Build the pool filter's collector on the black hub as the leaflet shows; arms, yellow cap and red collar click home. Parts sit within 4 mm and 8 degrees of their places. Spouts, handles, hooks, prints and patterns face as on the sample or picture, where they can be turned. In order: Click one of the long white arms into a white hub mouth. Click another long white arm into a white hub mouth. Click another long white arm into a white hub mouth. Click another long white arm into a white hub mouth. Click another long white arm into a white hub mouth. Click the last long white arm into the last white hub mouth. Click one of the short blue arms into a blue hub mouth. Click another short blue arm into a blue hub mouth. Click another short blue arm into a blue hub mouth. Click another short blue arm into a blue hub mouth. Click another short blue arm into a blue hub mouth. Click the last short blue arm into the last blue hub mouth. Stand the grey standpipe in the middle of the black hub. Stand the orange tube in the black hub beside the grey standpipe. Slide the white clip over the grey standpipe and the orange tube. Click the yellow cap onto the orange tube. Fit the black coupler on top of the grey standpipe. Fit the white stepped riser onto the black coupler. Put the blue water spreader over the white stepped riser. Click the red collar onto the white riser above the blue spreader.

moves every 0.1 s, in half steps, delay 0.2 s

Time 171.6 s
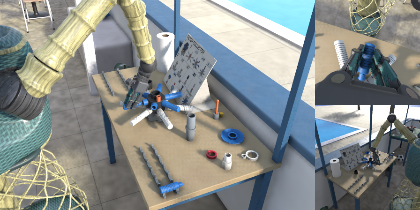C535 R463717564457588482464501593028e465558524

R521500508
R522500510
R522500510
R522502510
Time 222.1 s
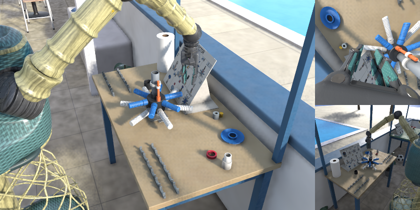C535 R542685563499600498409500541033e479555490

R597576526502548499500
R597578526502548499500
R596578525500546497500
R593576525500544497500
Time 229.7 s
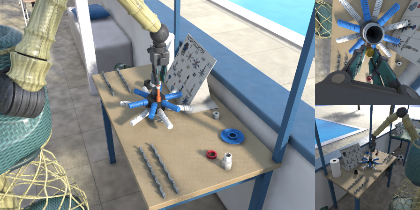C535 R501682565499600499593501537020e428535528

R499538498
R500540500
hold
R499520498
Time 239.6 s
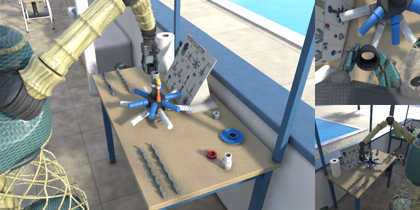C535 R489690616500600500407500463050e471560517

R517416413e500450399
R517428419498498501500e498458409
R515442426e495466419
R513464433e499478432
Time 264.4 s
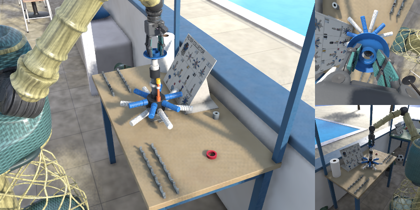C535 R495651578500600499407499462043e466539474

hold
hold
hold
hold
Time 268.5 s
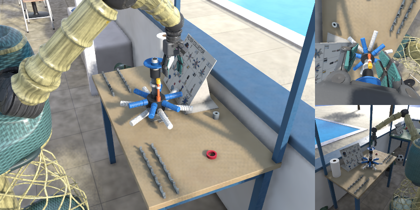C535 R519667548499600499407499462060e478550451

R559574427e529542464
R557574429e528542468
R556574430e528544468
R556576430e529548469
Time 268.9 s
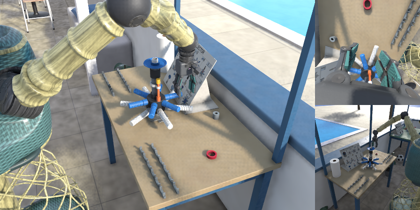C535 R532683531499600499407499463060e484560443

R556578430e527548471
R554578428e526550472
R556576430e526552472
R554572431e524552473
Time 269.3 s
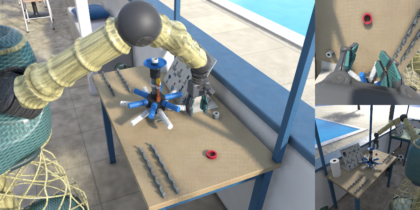C535 R545700515499600499407498463060e491571436

R548570439e523550480
R539564450e519544486
R526554466e516536494
R514546482e513526502
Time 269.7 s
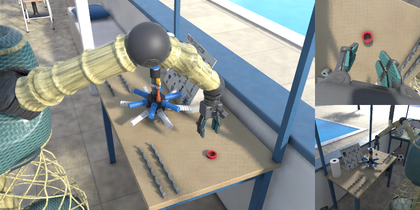C535 R556716501499600499407498463060e496582431

R506534492e511518506
R502520499e507510505
R498508501
hold
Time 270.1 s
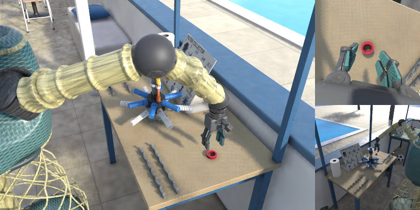C535 R559725497499600499407498463060e498587432

hold
hold
hold
R497508500
R497520500
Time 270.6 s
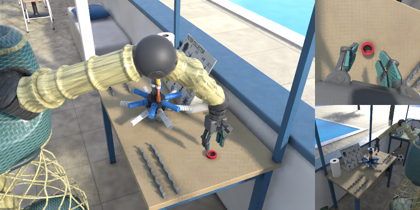C535 R559726497499600499407499463060e498587432

R498536501
R500548503
R500550500
R500540500
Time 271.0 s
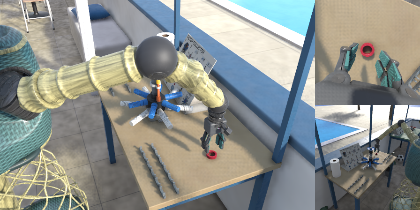C535 R558732497499600499407499463060e500591435

R498528501
R498518501
R498508501
hold
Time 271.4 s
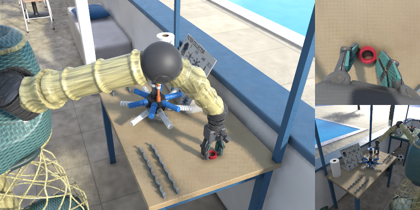C535 R558740497499600498407498463060e502594437

hold
R498498501500500500460
R498498501500500500460
R500498500500500500460
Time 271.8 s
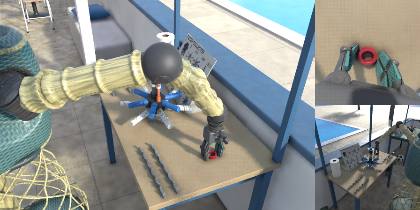C535 R558741497499600499407499463060e503595437

R497500500500500500460e500504494
R498500501500500500490e500504494
R498500501500500500490
R498500501500500500490
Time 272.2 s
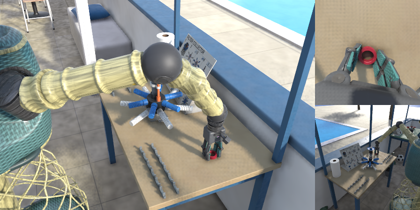C535 R558741497499600499407499463045e503595437

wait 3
R500500500
hold
hold
R498490501
R498476501
R495456504
R489440512
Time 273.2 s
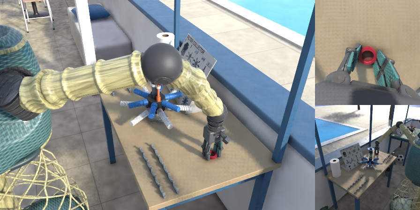C535 R558739497499600499407499463045e502593436

R477430528
R467424545e478450506
R455416558e475444511
R448408565e472438517
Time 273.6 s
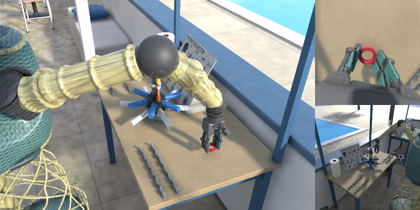C535 R555726501500600499407499463045e498584435

R445406567e469438519
R445406567e467440521
R446406569e466442522
R446406569e467444523
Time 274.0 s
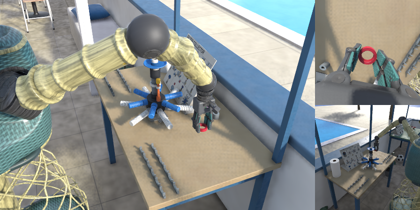C535 R544707515500600499407500463045e491570440

R444406570e467448523
R443406571e466450525
R444410570e466452527
R444412570e467454529
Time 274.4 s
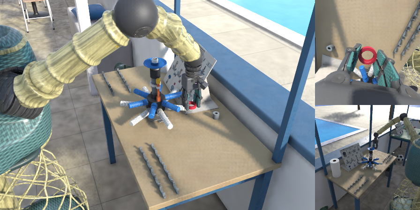C535 R533686530500600499407500463045e483558445

R443412571e465456530
R440412574e465458533
R438416575e465462536
R438420575e466464540
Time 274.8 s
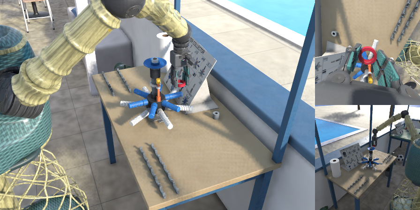C535 R521667546500600499407499463045e475548452

R440432577e467468545
R441444575e473472548
R441468573e480480552
R446490566e485488553
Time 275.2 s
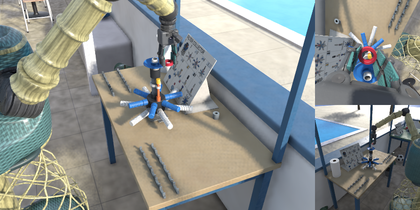C535 R508651562500600499407499463045e468540463

R455510555e491496550
R466520543e496502541
R481522524
R492520509
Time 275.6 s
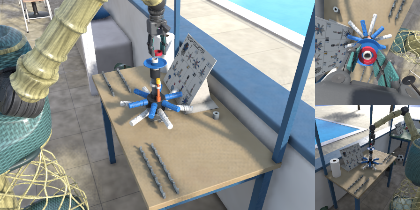C535 R497650576500600498407499463045e466539474

hold
R499504498
hold
hold
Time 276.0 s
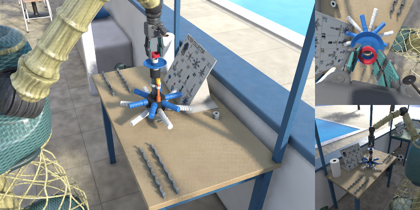C535 R496653578500600499407499463045e466539475

hold
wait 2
R500506500500498500500
R500514500
R498520501
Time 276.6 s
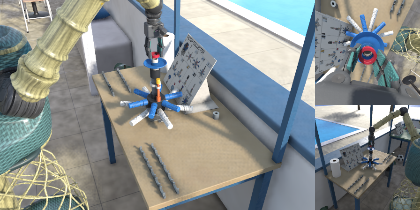C535 R495653578500600499407499463045e466539475

R498522501
R500522500
R500522500
R500522500
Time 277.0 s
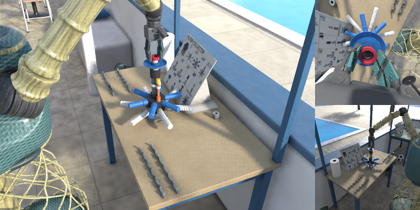C535 R495658578500600499407499462045e467541477

R500520500
R500524500
R500530500
hold
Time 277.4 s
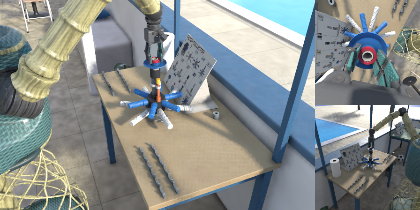C535 R495660578500600499407500462045e468541478

hold
R502530499498500501500
hold
hold
R500534500
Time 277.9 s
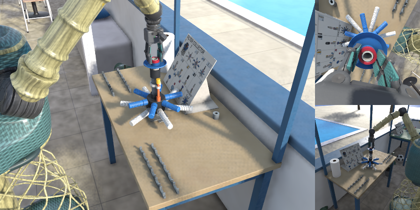C535 R495660578501600499407500462045e467541478

R500536500
R500538500
R500538500
hold
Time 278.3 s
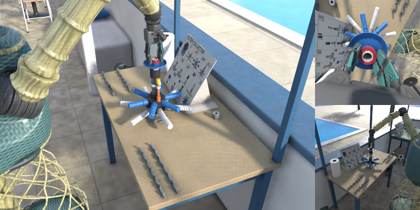C535 R495660578501600499407501462045e467541478

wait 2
R500518500
R500502500
R500498500
hold
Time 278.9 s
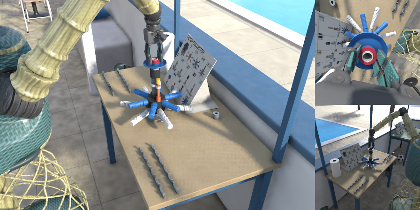C535 R496660578501600499407501462044e467541478

R499500498
R499502498
R500504500
hold
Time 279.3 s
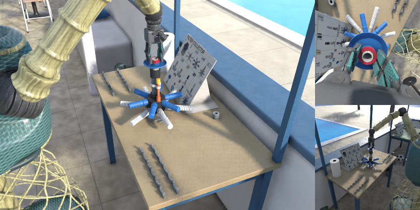C535 R496660578500600499407500462044e467541478

hold
R498500501500500500516
hold
R500498500
R500496500
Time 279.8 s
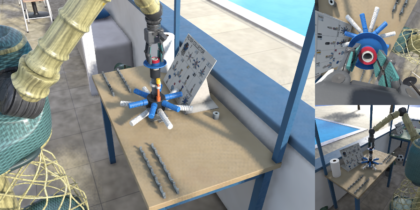C535 R496660578500600499407500462060e467541478

R500488500e502500493
R499480498500500500520e498496489
R495466488e492488478
R490456474e486484462
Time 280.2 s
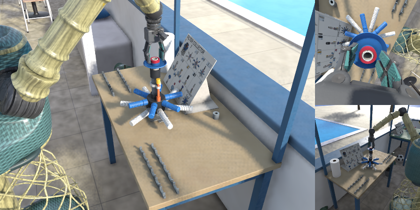C535 R496658578500600499407500462072e467540477

R484460448e481480439
R478472423e480480422
R477476413e479482415
R479478418e479486415
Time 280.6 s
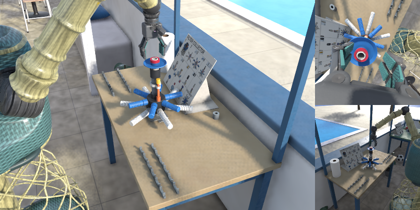C535 R492650567500600499407500462081e463536464

R480482432e481492429
R484488448
R488492465
R494494478
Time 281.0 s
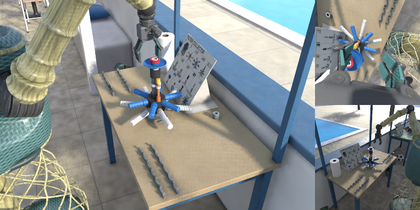C535 R488646552500600499407500462081e459534448

hold
hold
hold
hold
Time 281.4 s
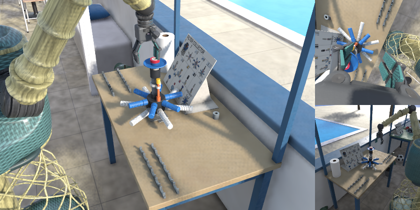C535 R488645549500600499407500462081e458534445

hold
hold
hold
hold
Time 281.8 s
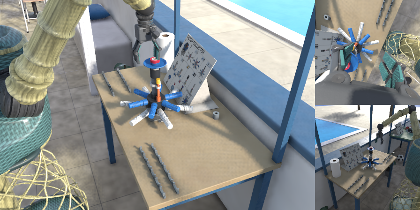C535 R488645549500600499407500462081e458534445

hold
hold
hold
hold
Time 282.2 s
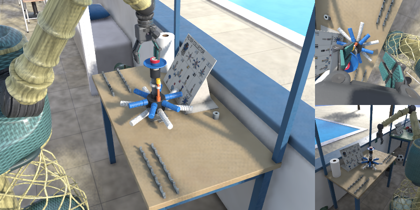C535 R488645549500600499407500462081e458534445

done
